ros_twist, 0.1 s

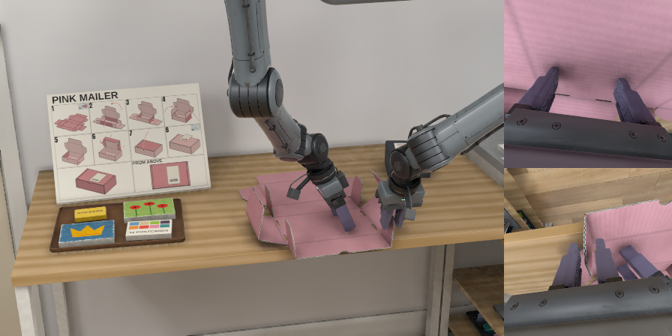R 134 -116 801, 44 -1 -90, 2 100 0, 24. L 266 -44 759, -1 -41 -91, 100 -2 0, 80. Base. Camera -1366 534 1585, 91 -19 -37, -22 -98 -2

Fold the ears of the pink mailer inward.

right_twist: {linear: {x: -0.001, y: -0.006, z: 0.002}, angular: {x: 0.00, y: 0.00, z: 0.00}}
right_gripper: {position: 0.024}
left_twist: {linear: {x: 0.000, y: 0.000, z: 0.000}, angular: {x: 0.00, y: 0.00, z: 0.00}}
left_gripper: {position: 0.080}
cmd_vel: {linear: {x: 0.000, y: 0.000}, angular: {z: 0.00}}
